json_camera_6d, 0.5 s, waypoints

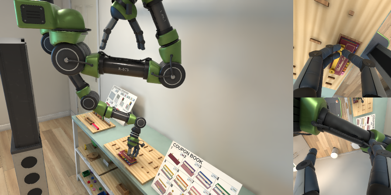R -83 -184 695, -7 93 35, 86 -13 50, 126, tips 0 -75 146, 12 74 147, -12 74 147. L -90 392 1323, -2 92 40, -57 32 -76, 1, tips 0 7 142, 12 -11 146, -12 -11 146. Base. Camera 1707, 6 -93 -35
{"right": {"position": [-0.083, -0.184, 0.695], "rotation": [-0.509, -0.336, 0.793, 0.858, -0.126, 0.497], "gripper": 0.126, "thumb": [0.000, -0.075, 0.146], "index": [0.012, 0.074, 0.147], "middle": [-0.012, 0.074, 0.147]}, "left": {"position": [-0.090, 0.392, 1.323], "rotation": [0.822, 0.245, -0.514, -0.569, 0.316, -0.759], "gripper": 0.001, "thumb": [0.000, 0.007, 0.142], "index": [0.012, -0.011, 0.146], "middle": [-0.012, -0.011, 0.146]}, "base": [0.000, 0.000, 0.000]}

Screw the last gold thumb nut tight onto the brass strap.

{"right": {"position": [-0.082, -0.185, 0.695], "rotation": [-0.509, -0.336, 0.793, 0.858, -0.125, 0.498], "gripper": 0.126, "thumb": [0.000, -0.075, 0.146], "index": [0.012, 0.074, 0.147], "middle": [-0.012, 0.074, 0.147]}, "left": {"position": [-0.093, 0.394, 1.328], "rotation": [-0.287, 0.322, -0.902, -0.958, -0.114, 0.264], "gripper": 0.000, "thumb": [0.000, -0.008, 0.134], "index": [0.012, 0.005, 0.139], "middle": [-0.012, 0.004, 0.138]}, "base": [0.000, 0.000, 0.000]}
